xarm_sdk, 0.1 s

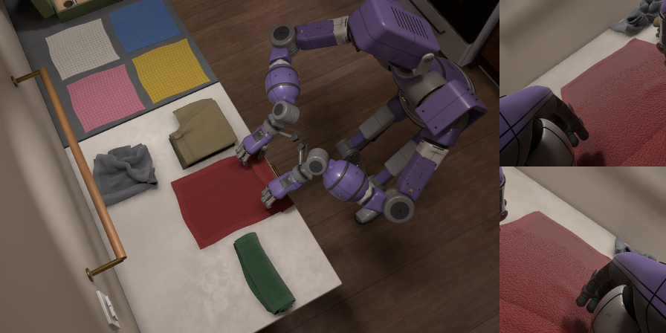R 595 -79 849, 16 4 -99, 99 0 16, 43, tips 15 18 124, 21 75 125, 5 76 125, -13 76 121. L 595 78 848, 16 -3 -99, -99 0 -16, 43, tips 15 -18 125, 21 -76 126, 4 -75 125, -12 -76 122. Base. Camera 961 620 2415, -20 -39 -90, -89 46 0
right.set_servo_cartesian([595.2, -79.0, 848.6, 170.7, -2.2, 90.3])
right.set_gripper_position(377)
right.move_thumb(15.1, 18.1, 124.5)
right.move_index(21.2, 75.2, 125.2)
right.move_middle(4.5, 76.0, 124.9)
right.move_ring(-12.7, 75.9, 121.5)
left.set_servo_cartesian([594.8, 78.1, 848.2, -170.7, -1.9, -90.2])
left.set_gripper_position(379)
left.move_thumb(15.1, -17.8, 124.5)
left.move_index(20.6, -75.8, 125.6)
left.move_middle(4.1, -75.5, 125.2)
left.move_ring(-12.4, -76.2, 121.6)
base.move(0.0, 0.0, 0.0)

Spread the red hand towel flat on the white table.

right.set_servo_cartesian([581.2, -80.1, 848.4, 172.6, -1.9, 90.2])
right.set_gripper_position(379)
right.move_thumb(14.9, 17.8, 124.3)
right.move_index(21.3, 75.2, 125.2)
right.move_middle(4.5, 76.4, 125.1)
right.move_ring(-12.9, 76.1, 121.4)
left.set_servo_cartesian([580.8, 78.6, 848.0, -172.6, -2.1, -90.2])
left.move_thumb(15.0, -17.7, 124.6)
left.move_index(20.5, -76.0, 125.7)
left.move_middle(3.8, -76.3, 124.9)
left.move_ring(-12.3, -76.3, 121.2)
